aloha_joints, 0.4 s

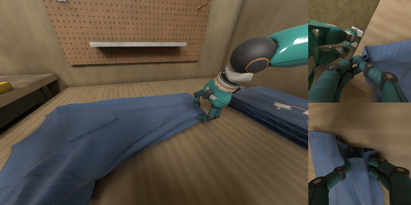R joints 59 69 -70 113 48 -61 -120, 491 -268 31, 45 1 -89, -88 -14 -44, 34, tips 0 -26 145, 12 25 147, -12 25 147. L joints 74 70 -80 143 -96 71 111, 226 163 83, -16 -13 -98, 90 38 -20, 0, tips 0 6 146, 12 -4 148, -12 -1 147. Torso joints 484. Base. Head -12 30. Camera 197 -19 265, 85 -18 -50, -21 -98 0
[1.289, 1.225, -1.398, 2.492, -1.673, 1.239, 1.935, 0.00, 0.000, 0.006, 0.146, 0.012, -0.004, 0.148, -0.012, -0.001, 0.147, 1.037, 1.205, -1.224, 1.975, 0.842, -1.073, -2.090, 0.27, 0.000, -0.026, 0.145, 0.012, 0.025, 0.147, -0.012, 0.025, 0.147, 0.484, 0.000, 0.000, 0.000, -0.211, 0.522]

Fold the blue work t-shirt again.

[1.289, 1.226, -1.398, 2.492, -1.672, 1.238, 1.934, 0.00, 0.000, -0.027, 0.122, 0.012, 0.025, 0.130, -0.012, 0.025, 0.130, 1.065, 1.190, -1.229, 1.931, 0.929, -1.086, -2.144, 0.27, 0.000, -0.026, 0.145, 0.012, 0.025, 0.147, -0.012, 0.025, 0.147, 0.484, 0.000, 0.000, 0.000, -0.211, 0.522]
